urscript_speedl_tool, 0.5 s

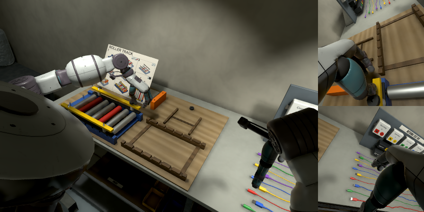R 343 476 375, 0 100 0, 72 0 70, 119, tips 21 -14 152, 30 130 154, 6 130 155. L -70 668 932, -1 100 0, -97 -1 23, 30, tips 17 -35 152, 30 -86 154, 6 -85 154. Base. Camera 795, 3 59 81, 100 -6 0

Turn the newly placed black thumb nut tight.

speedl(in_tool([0.000, 0.000, 0.000, 0.00, 0.00, 0.00]), a=5) # right
rq_move(0) # right
set_thumb([0.000, 0.000, 0.000]) # right
set_index([0.000, 0.000, 0.000]) # right
set_middle([0.000, 0.000, 0.000]) # right
speedl(in_tool([-0.041, 0.057, 0.001, 0.00, 0.00, 0.00]), a=5) # left
rq_move(175) # left
set_thumb([0.005, 0.013, 0.003]) # left
set_index([0.000, 0.000, 0.000]) # left
set_middle([0.000, 0.000, 0.000]) # left
set_base([-0.001, 0.000, 0.001])
